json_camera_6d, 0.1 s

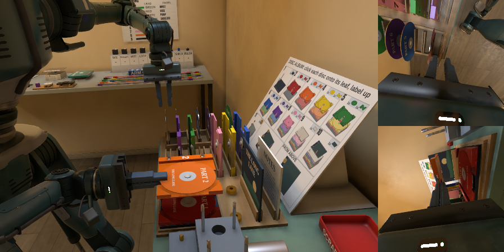R -58 112 593, 100 -7 5, 5 92 40, 0. L -75 -74 876, 5 92 38, -100 8 -4, 18. Base. Camera 421, -5 -92 -39
{"right": {"position": [-0.058, 0.112, 0.593], "rotation": [0.071, 0.393, -0.917, 0.049, 0.917, 0.397], "gripper": 0.000}, "left": {"position": [-0.075, -0.074, 0.876], "rotation": [0.068, 0.379, -0.923, -0.996, 0.075, -0.043], "gripper": 0.018}, "base": [0.000, 0.000, 0.000]}

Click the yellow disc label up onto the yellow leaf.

{"right": {"position": [-0.057, 0.111, 0.593], "rotation": [0.071, 0.393, -0.917, 0.051, 0.916, 0.397], "gripper": 0.000}, "left": {"position": [-0.075, -0.071, 0.877], "rotation": [0.068, 0.379, -0.923, -0.996, 0.076, -0.043], "gripper": 0.015}, "base": [0.000, 0.000, 0.000]}
